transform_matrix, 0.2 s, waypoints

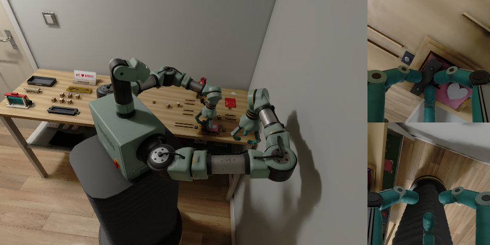R 467 -251 230, 0 1 -100, -83 -55 -1, 36, tips 0 -26 133, 23 13 133, -23 13 133. L 537 65 34, -7 8 -99, 96 27 -4, 19, tips 0 18 132, 18 -10 133, -13 -6 131. Base. Camera -212 -601 990, 47 55 -69, 78 -62 5
right matrix: 0.552 -0.834 0.002 0.467 -0.834 -0.552 0.006 -0.251 -0.003 -0.005 -1.000 0.230; gripper: 0.036; thumb: 0.000 -0.026 0.133; index: 0.023 0.013 0.133; middle: -0.023 0.013 0.133
left matrix: -0.262 0.963 -0.068 0.537 0.960 0.267 0.080 0.065 0.095 -0.045 -0.994 0.034; gripper: 0.019; thumb: 0.000 0.018 0.132; index: 0.018 -0.010 0.133; middle: -0.013 -0.006 0.131
base: 0.000 0.000 0.000

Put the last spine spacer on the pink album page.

right matrix: 0.552 -0.834 0.002 0.467 -0.834 -0.552 0.005 -0.251 -0.003 -0.004 -1.000 0.230; gripper: 0.037
left matrix: -0.263 0.963 -0.059 0.537 0.961 0.267 0.075 0.066 0.088 -0.037 -0.995 0.031; gripper: 0.005; thumb: 0.000 0.016 0.131; index: 0.013 -0.008 0.131; middle: -0.011 -0.007 0.130
